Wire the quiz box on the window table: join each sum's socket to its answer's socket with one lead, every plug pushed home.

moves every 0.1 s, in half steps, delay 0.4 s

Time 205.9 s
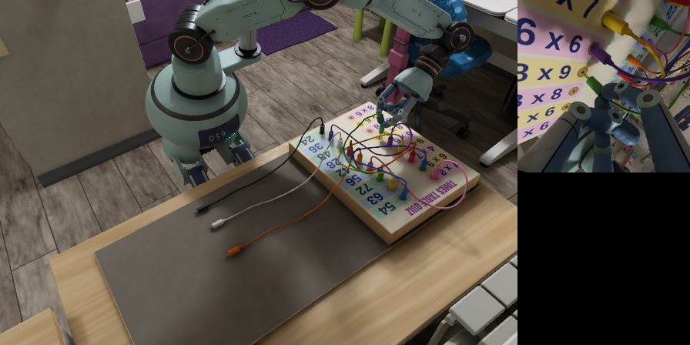C546 R571675455438567459442426466014t500528602i508502644m492502644e532596490

hold
hold
hold
hold
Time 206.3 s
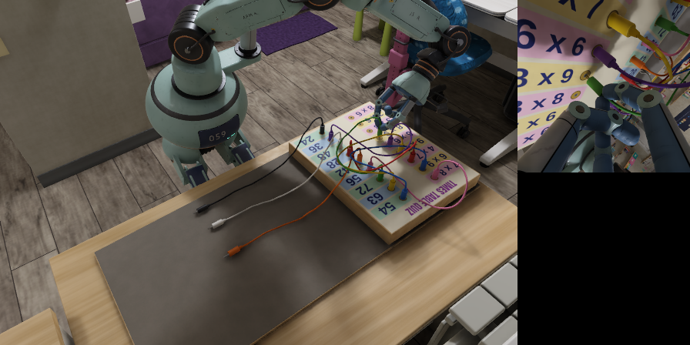C546 R571677455438567459442426466015t500528602i508503644m492503644e532597490

hold
hold
R503510503
R505516504
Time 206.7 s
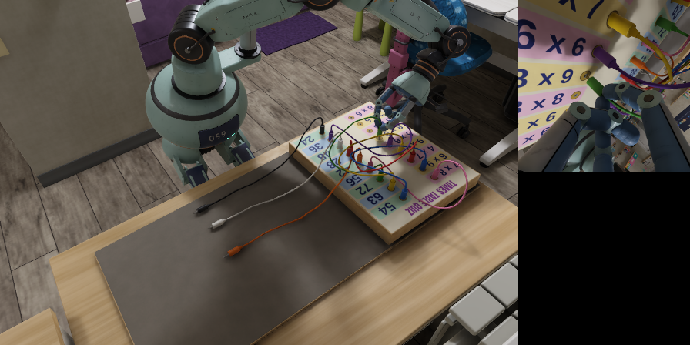C546 R571677455438567459442426466015t500528602i508503644m492503644e532597490

R505520504
R503520503
R503520503
R503520503
R503514503
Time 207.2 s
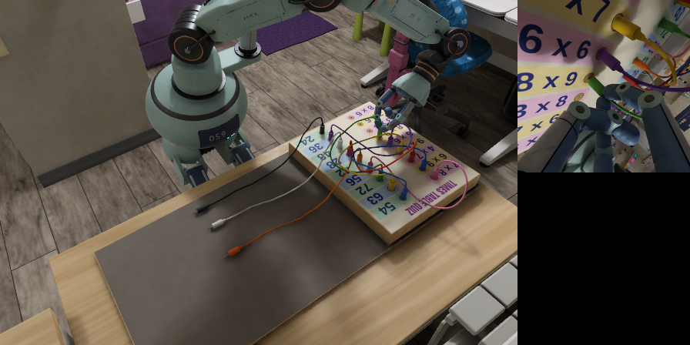C546 R572678456438567459442426466016t500528602i508505645m492506645e533599490

hold
R497500497
R493488497
R494490498
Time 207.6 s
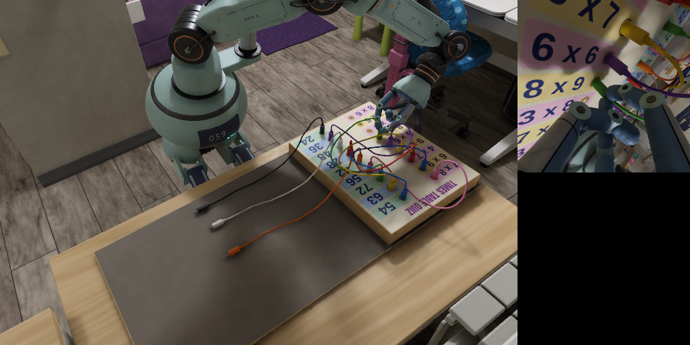C546 R572680456438567459442426466018t500528602i508508645m492508645e534600491

Rm512497494
Ri488500494m511500494
R500498500
Ri504502500m496502500
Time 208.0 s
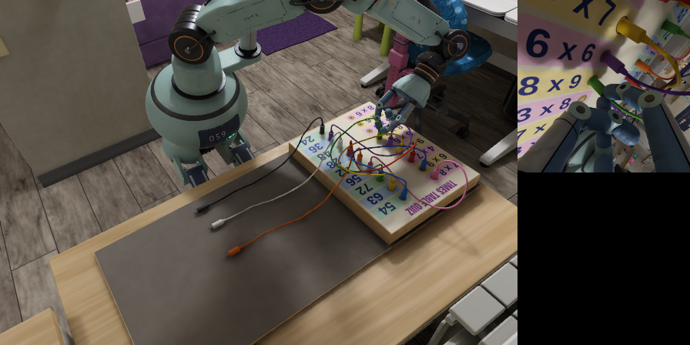C546 R571679456438567459442426466014t500528602i508503645m492503644e533598490

Ri507504500m493504500
Ri509505499m491505500
Rt500500499i505504500m495503501
Ri499501502m501500502
Ri496499502m504499502
Ri495499502m505499502
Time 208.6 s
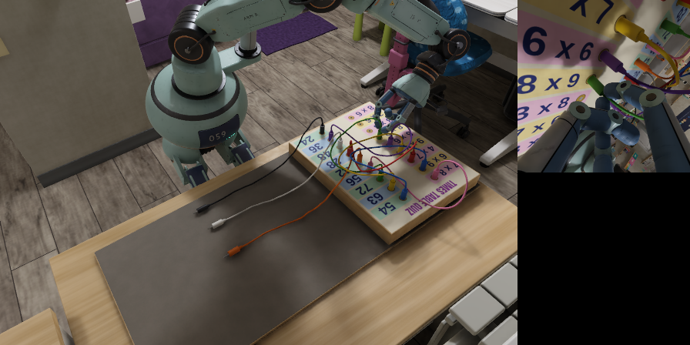C546 R571679456438567459442426466020t500528602i512505644m488505644e533598490

Ri496499501
Rt500500501
Rm501499500
hold
